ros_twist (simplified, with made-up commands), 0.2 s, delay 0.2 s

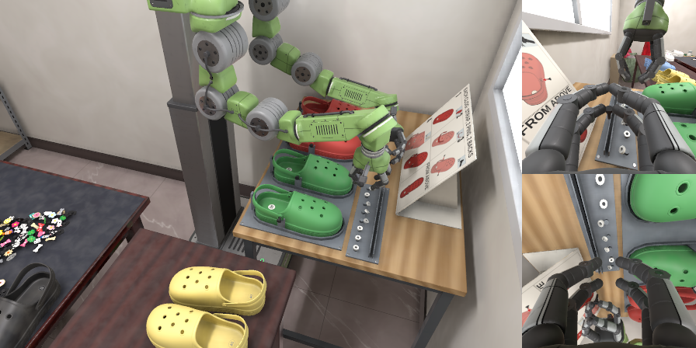R 523 -206 143, 4 30 -95, -100 9 -2, 18, tips 18 -17 146, 18 17 146, -18 18 147, -18 -18 147. L 568 -82 150, 19 -97 -14, -98 -19 0, 0, tips 18 6 146, 18 -7 146, -18 -12 147, -18 13 147. Base. Camera 533 -1081 898, -28 70 -66, 94 34 -3

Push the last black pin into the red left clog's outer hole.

right_twist: {linear: {x: 0.000, y: 0.000, z: 0.000}, angular: {x: 0.00, y: 0.00, z: 0.00}}
right_gripper: {position: 0.018}
right_thumb: {thumb_x: 0.000, thumb_y: 0.000, thumb_z: 0.000}
right_index: {index_x: 0.000, index_y: 0.000, index_z: 0.000}
right_middle: {middle_x: 0.000, middle_y: 0.000, middle_z: 0.000}
right_ring: {ring_x: 0.000, ring_y: 0.000, ring_z: 0.000}
left_twist: {linear: {x: 0.000, y: 0.000, z: 0.000}, angular: {x: 0.00, y: 0.00, z: 0.00}}
left_gripper: {position: 0.000}
left_thumb: {thumb_x: 0.000, thumb_y: 0.000, thumb_z: 0.000}
left_index: {index_x: 0.000, index_y: 0.000, index_z: 0.000}
left_middle: {middle_x: 0.000, middle_y: 0.000, middle_z: 0.000}
left_ring: {ring_x: 0.000, ring_y: 0.000, ring_z: 0.000}
cmd_vel: {linear: {x: -0.002, y: -0.001}, angular: {z: 0.00}}
